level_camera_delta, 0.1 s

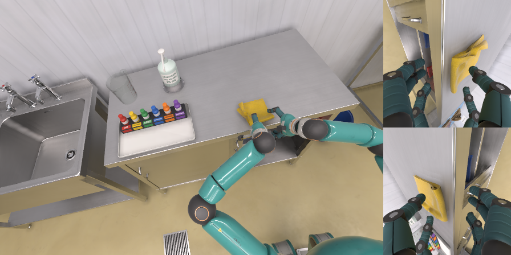R 230 756 445, -31 73 61, 13 67 -73, 85, tips 0 -51 146, 12 50 147, -12 50 147. L 157 757 427, 8 73 68, -14 -67 73, 85, tips 0 52 146, 12 -51 147, -12 -50 147. Base. Camera 1665, -15 85 51, 98 18 0

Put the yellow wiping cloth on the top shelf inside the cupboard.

R500513500500500500501t500500500i500500500m500500500 L500513500500500500501t500500500i500500500m500500500 B500500500
